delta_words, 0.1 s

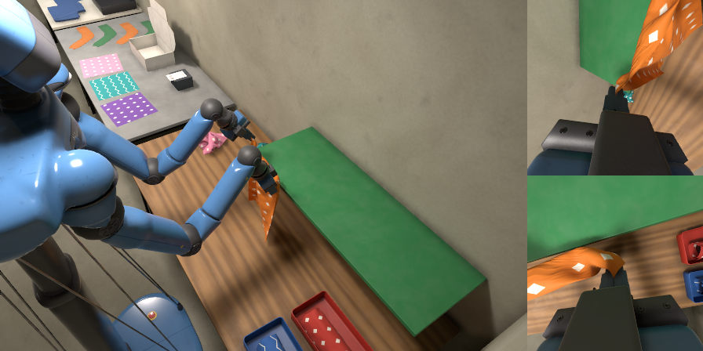R 50 989 894, 35 91 22, 46 4 -89, 5. L -31 889 1070, 55 77 34, -65 64 -40, 2. Base. Camera 1348, 1 72 70, 100 -2 0

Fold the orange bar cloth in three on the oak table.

R right 9 away 5 tipaway 0 close 5 L right 7 down 7 away 4 tipaway 0 close 2 B500500500
